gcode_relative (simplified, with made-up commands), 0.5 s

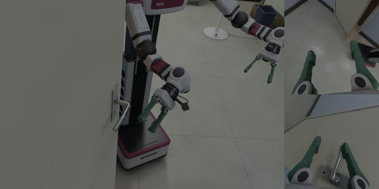R 605 -344 1120, 40 -79 -46, -16 -56 81, 60. L 519 295 1091, 32 -61 -73, -83 -55 10, 100. Camera 1083 -685 1790, -62 39 -68, 45 89 10

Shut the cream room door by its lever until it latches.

T1 G91 G1 X-24.1 Y-28.0 Z23.4 A8.8 B-1.7 C-18.9 S60.0
